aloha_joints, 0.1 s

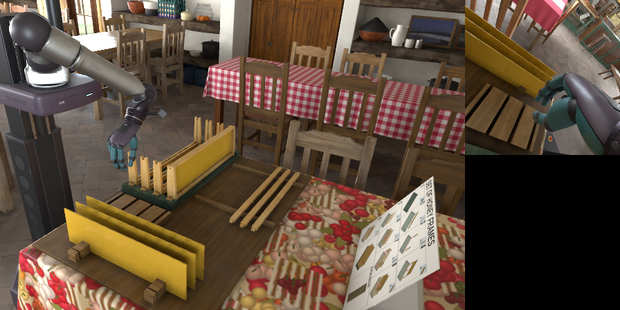R joints 38 69 59 109 86 -90 -22, 474 -67 961, 1 -2 -100, -3 -100 2, 16, tips 15 32 124, 24 62 126, 7 63 125, -10 40 66, -21 39 60. Torso joints 825. Base. Camera 1234 -802 1526, -41 79 -45, 88 48 5
[0.660, 1.207, 1.034, 1.897, 1.497, -1.576, -0.377, 0.17, 0.015, 0.032, 0.124, 0.024, 0.062, 0.126, 0.007, 0.063, 0.125, -0.010, 0.040, 0.066, -0.021, 0.039, 0.060, 0.825, 0.000, 0.000, 0.000]

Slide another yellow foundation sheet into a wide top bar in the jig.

[0.723, 1.221, 0.989, 1.756, 1.439, -1.494, -0.557, 0.17, 0.015, 0.032, 0.124, 0.024, 0.062, 0.126, 0.007, 0.063, 0.125, -0.010, 0.040, 0.066, -0.021, 0.039, 0.060, 0.825, 0.000, 0.000, 0.000]
